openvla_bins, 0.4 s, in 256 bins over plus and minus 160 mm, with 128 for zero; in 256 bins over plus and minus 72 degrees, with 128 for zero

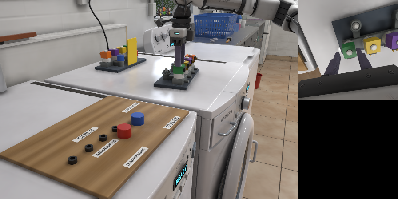R 110 -138 962, 0 93 36, 34 -34 88, 44. Base. Camera 317, 0 -93 -36

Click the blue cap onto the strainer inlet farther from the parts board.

106 136 77 128 128 128 108 128 128 128
